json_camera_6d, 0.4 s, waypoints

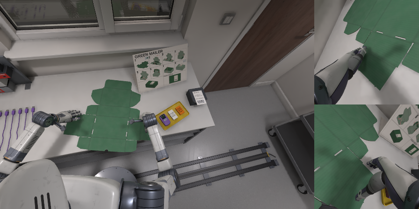R -80 134 1071, -6 64 77, -13 -77 63, 96, tips 15 -12 123, 21 106 124, 4 106 125, -13 107 122, -28 104 102. L -583 136 1018, -23 61 76, -41 64 -65, 31, tips 55 -104 74, 27 -144 97, 4 -155 100, -18 -145 97, -39 -121 88. Base. Camera 1793, 12 -43 -89
{"right": {"position": [-0.080, 0.134, 1.071], "rotation": [-0.990, 0.060, -0.125, -0.126, -0.767, 0.629], "gripper": 0.096, "thumb": [0.015, -0.012, 0.123], "index": [0.021, 0.106, 0.124], "middle": [0.004, 0.106, 0.125], "ring": [-0.013, 0.107, 0.122], "little": [-0.028, 0.104, 0.102]}, "left": {"position": [-0.583, 0.136, 1.018], "rotation": [0.881, 0.462, -0.101, -0.411, 0.643, -0.646], "gripper": 0.031, "thumb": [0.055, -0.104, 0.074], "index": [0.027, -0.144, 0.097], "middle": [0.004, -0.155, 0.100], "ring": [-0.018, -0.145, 0.097], "little": [-0.039, -0.121, 0.088]}, "base": [0.000, 0.000, 0.000]}

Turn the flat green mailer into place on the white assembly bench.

{"right": {"position": [-0.081, 0.147, 1.068], "rotation": [-0.990, 0.060, -0.126, -0.127, -0.759, 0.638], "gripper": 0.096, "thumb": [0.015, -0.012, 0.123], "index": [0.021, 0.106, 0.124], "middle": [0.004, 0.106, 0.125], "ring": [-0.013, 0.107, 0.122], "little": [-0.028, 0.104, 0.102]}, "left": {"position": [-0.584, 0.150, 1.014], "rotation": [0.886, 0.453, -0.098, -0.400, 0.642, -0.654], "gripper": 0.030, "thumb": [0.055, -0.104, 0.074], "index": [0.027, -0.144, 0.096], "middle": [0.004, -0.152, 0.103], "ring": [-0.017, -0.145, 0.098], "little": [-0.040, -0.123, 0.085]}, "base": [0.000, 0.000, 0.000]}
